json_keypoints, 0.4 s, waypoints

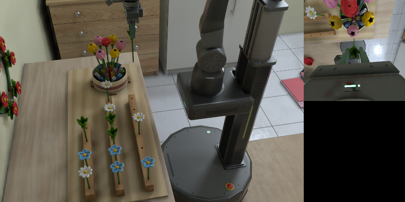R 379 -113 264, 2 5 -100, -1 -100 -5, 31. Base. Camera 505 1095 1030, -12 -71 -69, -98 17 0
{"arm": {"points": [376.4, -119.0, 383.7, 378.6, -87.7, 265.1, 378.4, -138.3, 262.6]}, "base": [0.0, 0.0, 0.000]}

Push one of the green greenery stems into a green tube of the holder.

{"arm": {"points": [438.3, -304.8, 324.1, 454.0, -227.3, 230.8, 455.6, -269.0, 208.4]}, "base": [0.0, -0.1, 0.000]}
